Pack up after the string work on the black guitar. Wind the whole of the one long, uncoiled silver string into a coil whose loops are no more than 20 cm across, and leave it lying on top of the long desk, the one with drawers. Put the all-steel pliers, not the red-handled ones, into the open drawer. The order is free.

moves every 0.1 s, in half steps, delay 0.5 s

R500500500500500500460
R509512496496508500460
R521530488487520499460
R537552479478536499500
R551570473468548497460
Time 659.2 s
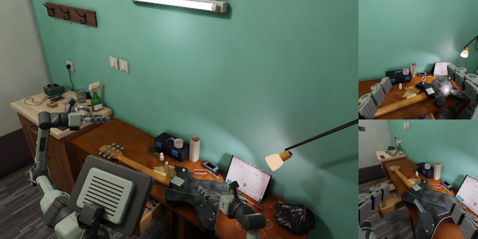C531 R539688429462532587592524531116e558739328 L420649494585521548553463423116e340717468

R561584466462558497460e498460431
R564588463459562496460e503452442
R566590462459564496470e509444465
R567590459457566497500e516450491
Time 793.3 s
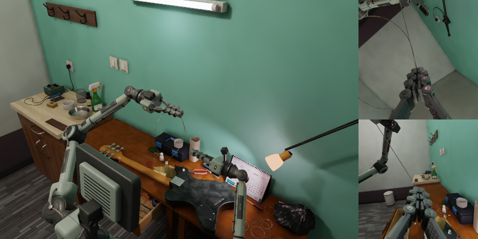C531 R521682478419498559555533577000e555731373 L502620459581503441555458573000e385669485

R498464494520500483500 L487500482534502475500e493508500
R499474498521500484500 L488502484534502475500e494510502
R500482500519500486500 L489500486532500473500e495512504
R500484500519500486500 L489500486531500474500
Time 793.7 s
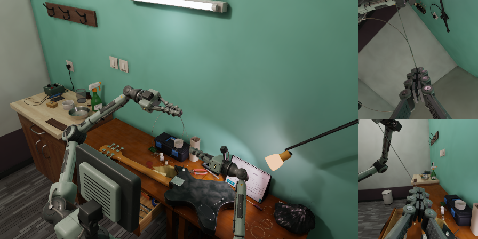C531 R520678477420499560557526578000e556729373 L500617456580501441550445567000e384669485

R501486502518500487500 L489500486529500478500
R501490502513500490500 L492500489522500483500
R500494500510500493500 L495500494514500489510
R500496500 L498500497508500494507
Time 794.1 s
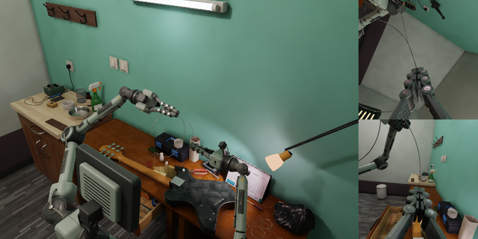C531 R520672476420500560560508580000e556726375 L497617453580500440538422550000e382671485

L500498500
hold
R500502500
R502506503
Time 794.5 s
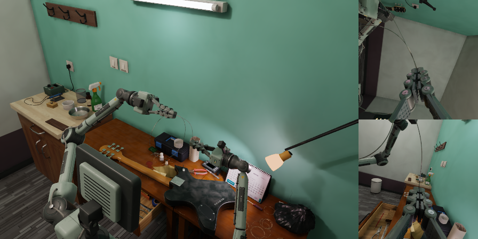C531 R520669476420500560560493580000e556725377 L495617450580500440524409533000e381673486

R505510506
R506514508
R507518510
R508520511
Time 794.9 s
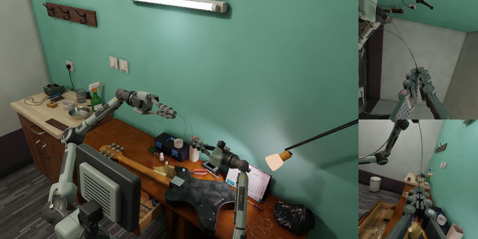C531 R520669476420500560560492580000e556725377 L495616450580500440523408531008e382673486

R508520511
R507516510
R506514508
hold
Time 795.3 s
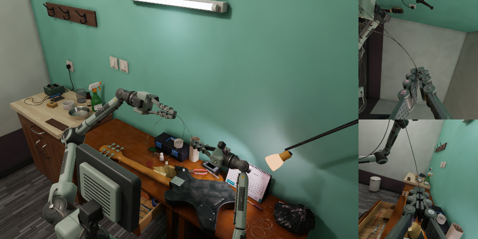C531 R521671478420500560560491580000e555726377 L495616450580500440523408531004e382673486

hold
R500500500
hold
R500500500
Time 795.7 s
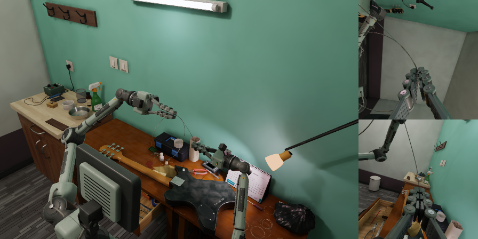C531 R523675480420500560560492580000e554727378 L495616450580500440523408531004e382673486

hold
hold
hold
hold
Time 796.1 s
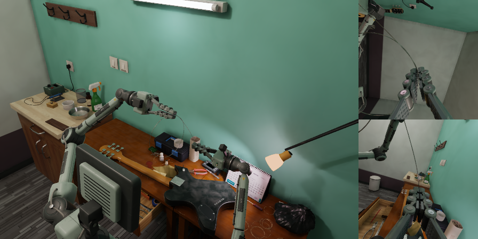C531 R523676480420500560560492580000e554727378 L495616450580500440523408531004e382673486

hold
hold
hold
hold
